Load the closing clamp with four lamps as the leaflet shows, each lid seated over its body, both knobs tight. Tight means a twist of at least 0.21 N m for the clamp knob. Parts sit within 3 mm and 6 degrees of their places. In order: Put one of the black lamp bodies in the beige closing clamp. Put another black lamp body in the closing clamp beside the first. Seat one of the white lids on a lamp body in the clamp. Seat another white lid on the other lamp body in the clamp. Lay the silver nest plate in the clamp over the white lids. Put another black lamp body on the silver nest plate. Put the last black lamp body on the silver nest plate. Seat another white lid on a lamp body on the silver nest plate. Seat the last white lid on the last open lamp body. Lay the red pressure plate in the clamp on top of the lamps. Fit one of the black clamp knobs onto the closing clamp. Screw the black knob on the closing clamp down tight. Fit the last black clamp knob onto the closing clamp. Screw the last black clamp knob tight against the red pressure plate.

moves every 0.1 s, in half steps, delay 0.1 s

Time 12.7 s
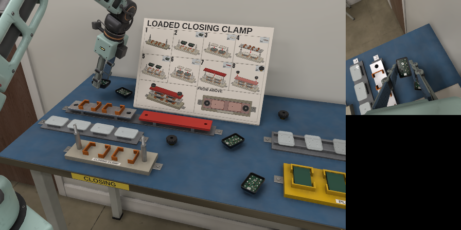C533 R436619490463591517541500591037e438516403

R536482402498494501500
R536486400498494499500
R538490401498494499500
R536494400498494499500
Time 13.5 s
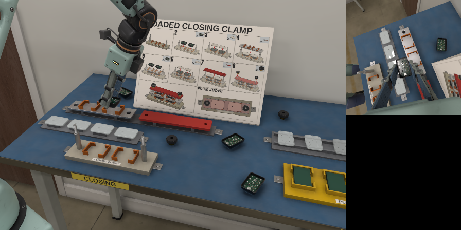C533 R452613446461591514534500594037e443495377

R536506400498494499500
R538512403498494501500
R537516406498494501500
R533520412498494499500
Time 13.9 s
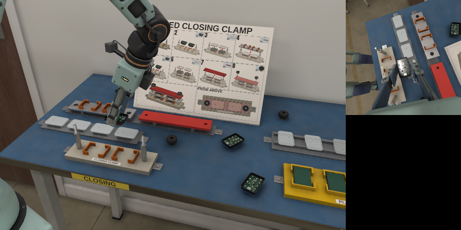C533 R460615424461591513530500595037e445491367

R527524427
R521526448498498499500
R513524468498498499500
R504520485
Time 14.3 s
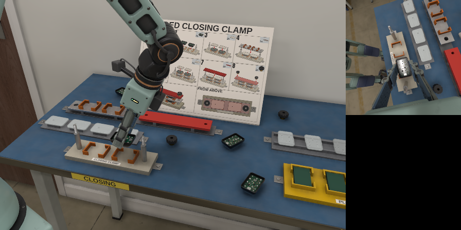C533 R466620408460591511527500596037e448490363

R502512494
hold
hold
hold
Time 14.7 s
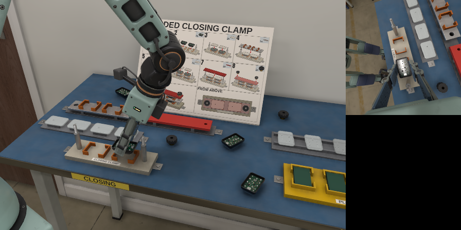C533 R466622406461591511527500596037e449491364

R499506502
R498512501
R498518501
R500520500
R500516500
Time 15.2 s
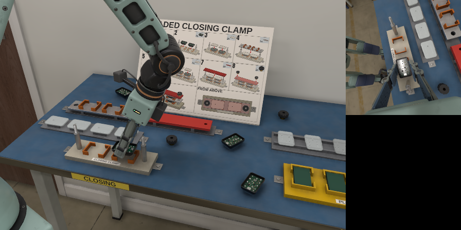C533 R466625406460591511527501596037e450492365

R500512500
R500508500
R500504500
hold
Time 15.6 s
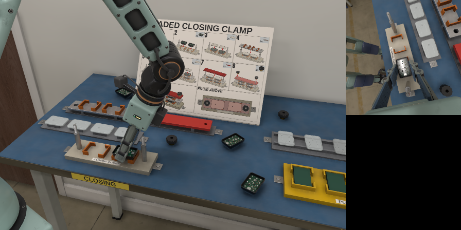C533 R466628406460591511527500596037e452493366

hold
R500502500500500500521
hold
hold
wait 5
